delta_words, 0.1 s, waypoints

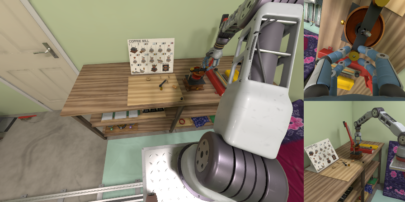R 437 487 675, 0 100 -2, -51 1 86, 17, tips 19 -16 147, 18 16 147, -18 16 147, -18 -16 147. Base. Head -6 54. Camera 672, 0 81 58, 100 0 0

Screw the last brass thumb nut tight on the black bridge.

R right 0 ccw 58 tipleft 1 open 1t499499500i500500500m500500500r500500500 B500500501 E500500
